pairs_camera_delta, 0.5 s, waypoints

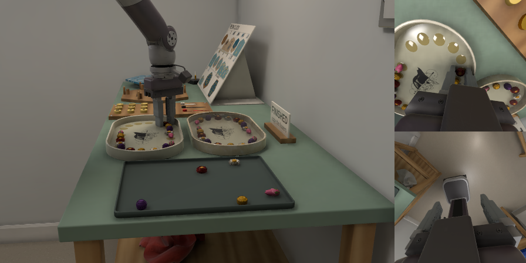R -295 -2 257, 0 96 28, -45 26 -86, 94. L -89 -29 1092, 1 96 29, 83 -17 53, 25. Base. Camera 304, -1 -96 -28

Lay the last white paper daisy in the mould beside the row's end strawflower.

R: position x=+0 y=+0 z=+0 rotation rx=+0.0 ry=+0.0 rz=-0.1 | L: position x=+20 y=-23 z=-42 rotation rx=+0.1 ry=+2.6 rz=+1.0 grip=+8
